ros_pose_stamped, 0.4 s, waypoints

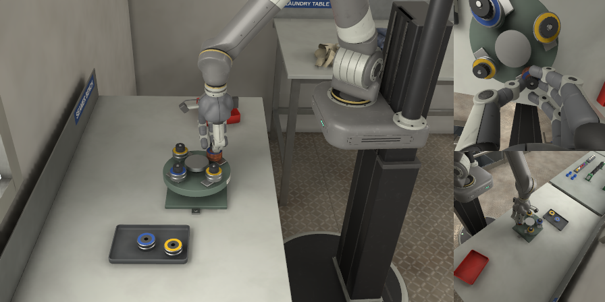R 480 89 140, 0 -3 -100, 14 -99 3, 21, tips 0 -18 174, 30 8 174, 0 27 179, -30 8 174. Camera 548 1300 949, -7 -82 -57, -100 7 2
pose: {position: {x: 0.4804, y: 0.0890, z: 0.1398}, orientation: {x: 0.997, y: 0.071, z: 0.000, w: 0.015}}
gripper: {position: 0.0215}
thumb: {thumb_x: 0.0000, thumb_y: -0.0180, thumb_z: 0.1742}
index: {index_x: 0.0303, index_y: 0.0079, index_z: 0.1741}
middle: {middle_x: 0.0000, middle_y: 0.0267, middle_z: 0.1790}
ring: {ring_x: -0.0303, ring_y: 0.0084, ring_z: 0.1740}

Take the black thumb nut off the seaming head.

pose: {position: {x: 0.4796, y: 0.0857, z: 0.1399}, orientation: {x: 0.865, y: 0.502, z: 0.007, w: 0.013}}
gripper: {position: 0.0065}
thumb: {thumb_x: 0.0000, thumb_y: -0.0064, thumb_z: 0.1694}
index: {index_x: 0.0303, index_y: 0.0103, index_z: 0.1752}
middle: {middle_x: 0.0000, middle_y: 0.0058, middle_z: 0.1731}
ring: {ring_x: -0.0303, ring_y: 0.0108, ring_z: 0.1751}
